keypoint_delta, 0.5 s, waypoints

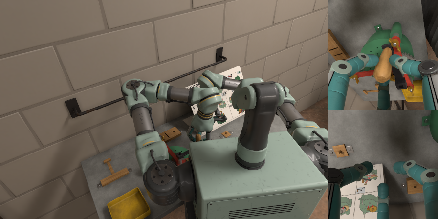R 150 709 835, 0 100 0, -99 0 16, 36, tips 0 -26 147, 22 13 147, -22 13 147. L 84 667 675, -16 98 14, 62 21 -76, 19, tips 0 19 146, 15 -8 146, -15 -8 146. Base. Camera 876, -6 59 81, 100 10 0

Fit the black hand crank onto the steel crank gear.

R500500500505500499496500501t500500500i500500500m500500500 L500511499491497510510503488t500481490i483512489m519514487 B500500500
